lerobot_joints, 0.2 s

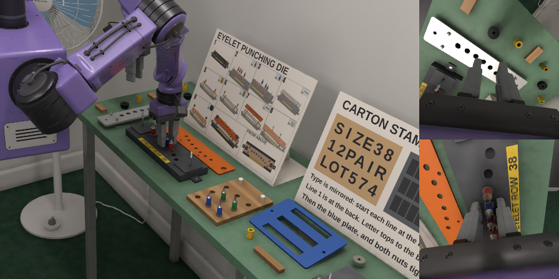R joints 123 -9 40 92 -31 -51 -21, 444 35 43, 0 0 -100, -98 -17 0, 26. L joints 154 21 0 117 -19 -46 -27, 442 305 122, 0 0 -100, 81 59 0, 26. Torso joints 708. Base. Camera -154 -1363 902, 40 77 -49, 90 -42 8
{"right_j1.pos": 122.6, "right_j2.pos": -9.0, "right_j3.pos": 40.3, "right_j4.pos": 92.3, "right_j5.pos": -30.5, "right_j6.pos": -51.2, "right_j7.pos": -21.1, "right_grip.pos": 27, "left_j1.pos": 154.1, "left_j2.pos": 20.9, "left_j3.pos": -0.1, "left_j4.pos": 117.3, "left_j5.pos": -18.6, "left_j6.pos": -45.9, "left_j7.pos": -26.8, "left_grip.pos": 27, "t1.pos": 707.6, "forward.pos": 0.0, "left.pos": 0.0, "turn_left.pos": 0.0}

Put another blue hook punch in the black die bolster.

{"right_j1.pos": 124.6, "right_j2.pos": -7.9, "right_j3.pos": 41.3, "right_j4.pos": 93.4, "right_j5.pos": -29.4, "right_j6.pos": -52.7, "right_j7.pos": -21.1, "right_grip.pos": 27, "left_j1.pos": 154.2, "left_j2.pos": 20.9, "left_j3.pos": -0.1, "left_j4.pos": 117.4, "left_j5.pos": -18.6, "left_j6.pos": -45.9, "left_j7.pos": -26.8, "left_grip.pos": 27, "t1.pos": 707.7, "forward.pos": 0.2, "left.pos": 0.0, "turn_left.pos": 0.0}
